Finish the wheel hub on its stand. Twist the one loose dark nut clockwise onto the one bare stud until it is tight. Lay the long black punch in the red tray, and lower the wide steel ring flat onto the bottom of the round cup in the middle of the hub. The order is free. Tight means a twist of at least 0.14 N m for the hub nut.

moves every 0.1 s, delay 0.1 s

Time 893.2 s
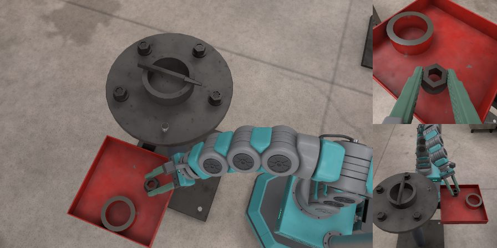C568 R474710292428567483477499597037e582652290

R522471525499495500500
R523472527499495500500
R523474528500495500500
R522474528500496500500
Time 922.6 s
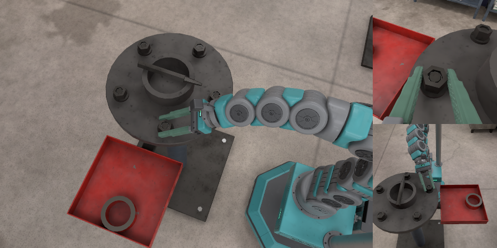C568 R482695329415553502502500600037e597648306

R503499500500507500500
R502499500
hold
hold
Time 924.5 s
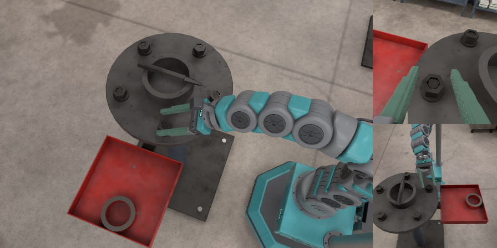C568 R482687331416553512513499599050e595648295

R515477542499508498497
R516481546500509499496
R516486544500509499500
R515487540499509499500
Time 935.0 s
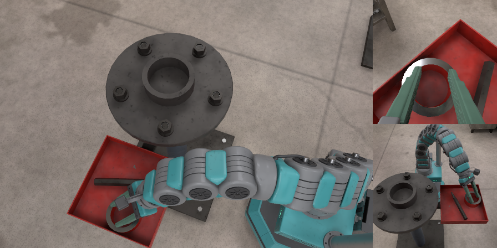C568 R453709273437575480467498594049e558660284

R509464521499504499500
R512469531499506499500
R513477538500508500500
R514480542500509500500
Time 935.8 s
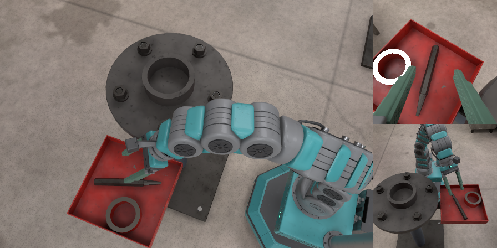C568 R462689302436576491487500599060e565650297

R514482542500509499500
R514482542500509499500
R514481542500509500500
R514483543500509500500
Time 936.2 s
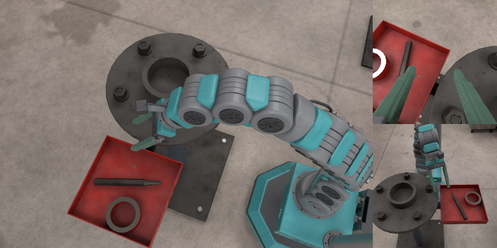C568 R467680320436577500500501600060e568647305

R515486543500509499500
R515490544501509499500
R516494545501509500500
R517498545500510500500
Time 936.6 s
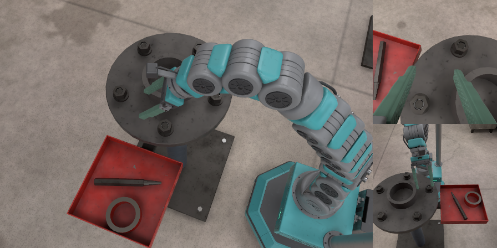C568 R473675339437578508514500599060e570645314

R517499544500509500500
R515501541500507500500
R514503538501505500500
R513504532501503500500
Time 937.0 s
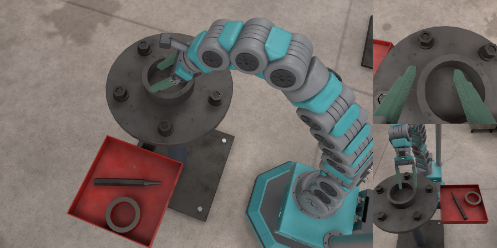C568 R480676358439578515525501597060e573644321

R511503525
R506502514
R502501505
hold
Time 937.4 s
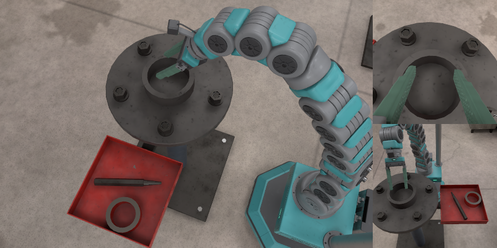C568 R483677367439578517527500596060e575644326

hold
hold
R498499487500498500497
R494499473500495500494
R490499461500493500500
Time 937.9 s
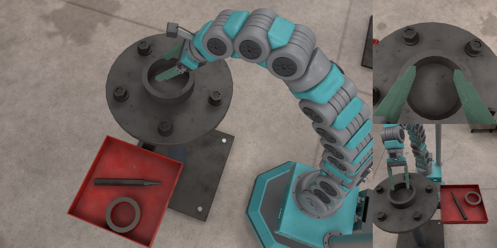C568 R482677363439578516525500597060e574644325

R488499456500491500490
R488500452499490501500
R488502451499491501495
R488506452500491501500
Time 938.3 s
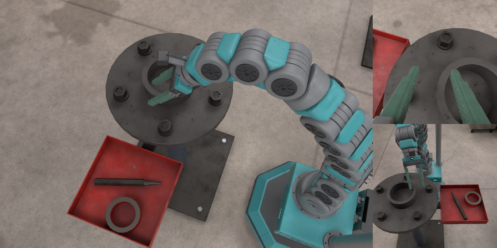C568 R476678341437577507510500599046e573644314

R488511453500491501496
R489514453499491500500
R489515453499491500496
R488515454500491501500
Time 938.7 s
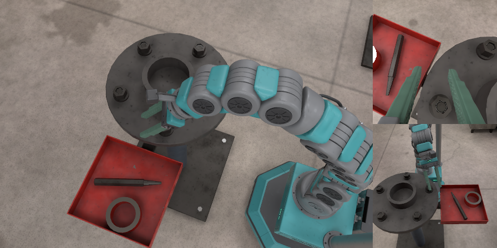C568 R471683322436577499499500600039e572645307

R489514454500491501497
R489515454499491501500e492509480
R489515455499491501496
R490514455500491501500
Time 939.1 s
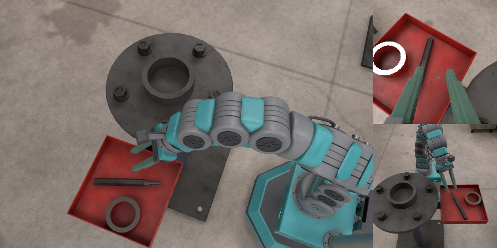C568 R465691301436576490485500599032e569648297

R490514454500491501497
R490514458499491501500
R491512463499492500500
R493509468500494500500
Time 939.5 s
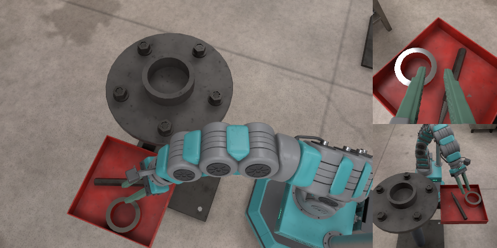C568 R461697282438576482472500596028e565652290

R494508473500495501500
R497505485499497501500
R500501496499499500497
hold
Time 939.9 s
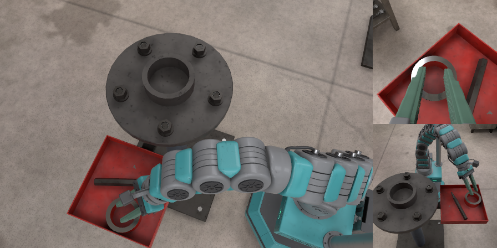C568 R458700272438576478467500594028e562654286

hold
hold
hold
hold
R498510500
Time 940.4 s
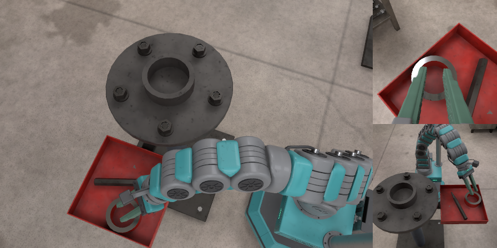C568 R458700273439576478467501594025e562654286

R496520499
R496523498
R497520498
R498516500
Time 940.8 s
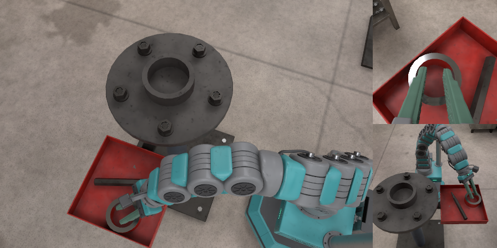C568 R456709272439576478466501594025e561657285

R500511500500500501535
R501506500
R501503500500500500500
hold
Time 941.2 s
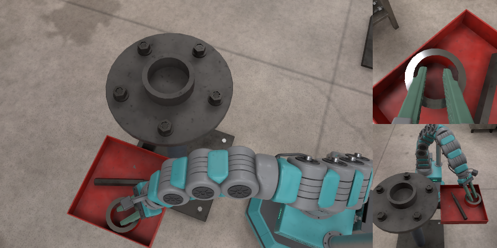C568 R456714272438575478466501594025e560659284

hold
hold
hold
hold
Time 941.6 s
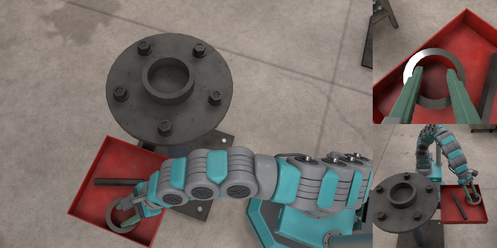C568 R456714272438576478467501594038e560659284

hold
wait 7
R503486501
R504472503
R507462511500502501500
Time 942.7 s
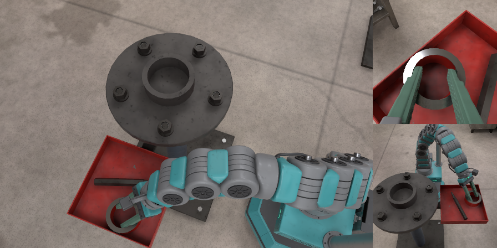C568 R456709272439576478467501594040e561657285

R509463520500504500500
R511468531500506500500
R512475539500507501500
R513478542500509501500
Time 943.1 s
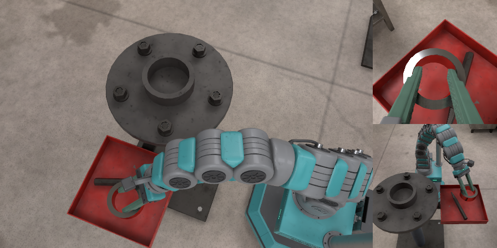C568 R460697282438576482473501596040e563653289

R513479543500509500500
R513478542500509501500
R514479542500509501500
R515479542500509500500
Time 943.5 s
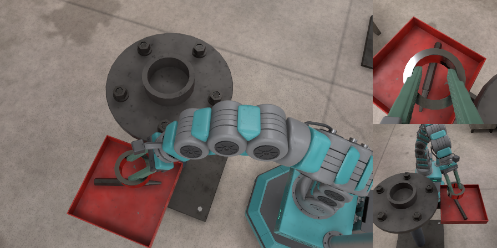C568 R465689300435576491486501599040e568649295

R514479543500509500500
R514479543500509501500
R514479542500509501500
R515480543501509500500
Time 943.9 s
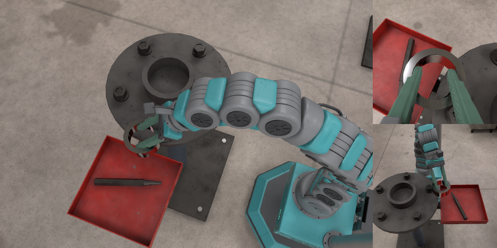C568 R470681319435576499500501600040e572646302

R514482544501509500500
R514488545500509501500
R515494545500510501500
R516496545500510500500
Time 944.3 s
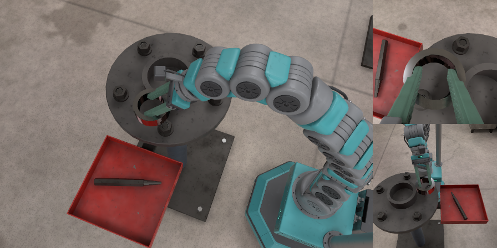C568 R476676338435576508513501599040e574644310

R516497545500509500500
R514500542500507500500
R513502537500505500500
R511503532
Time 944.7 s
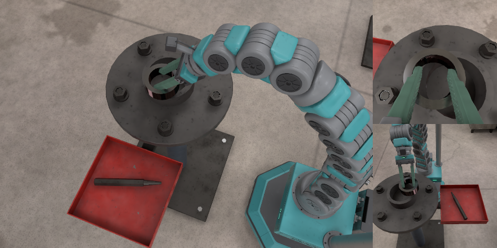C568 R482676357437576516525501597040e576643317

R510503525
R506501514
R503499505501500501500
hold
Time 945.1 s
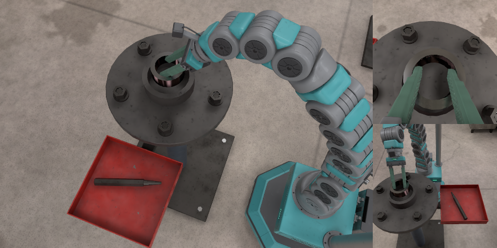C568 R485678366437576517526501596040e578644323

hold
hold
hold
R501507500
R501516500
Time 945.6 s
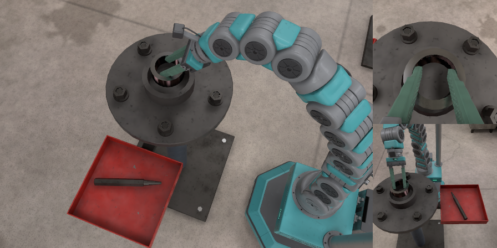C568 R485678366437576517526500596040e578644323

R502520499
R503519499e500504491
R502517499
R502514499
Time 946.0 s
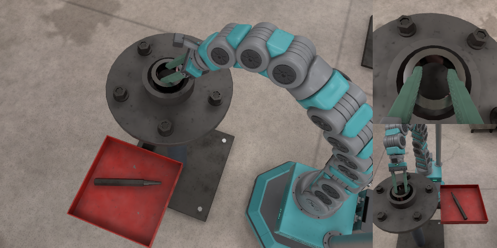C568 R485687366437576517526500596040e579645320

R501511500
R502507500500500500490
R502504500500500500490
R502501500500500500490
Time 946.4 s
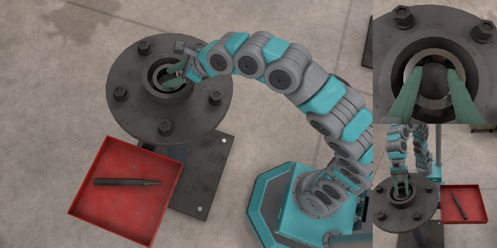C568 R485693366437576517526500596040e578646318

hold
R501500500500500500490
R501501500500500500496
R501500500
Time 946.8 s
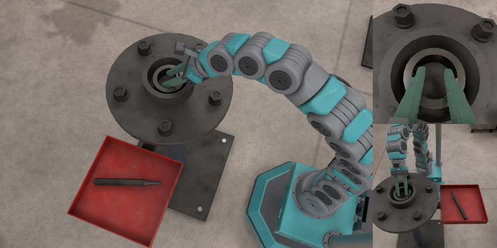C568 R485694366437575517527500596030e579646318

hold
R501499501
hold
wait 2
R503488500
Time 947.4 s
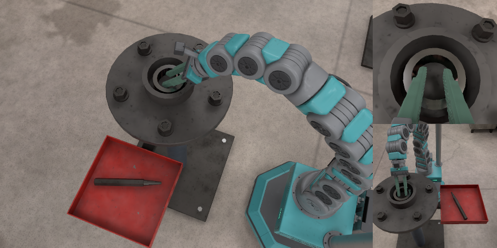C568 R485694366437576517526500596026e578647318

R505475499500500500510
R512467497500500502500
R519466496501500505529
R529473493502500508500
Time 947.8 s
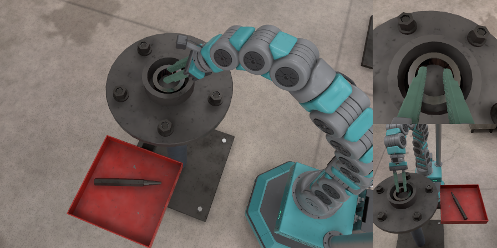C568 R488683365435574518527500596026e584643317

R535480491503500510540
R534482490503500510500
R530486491502500508533
R525489494502500507500
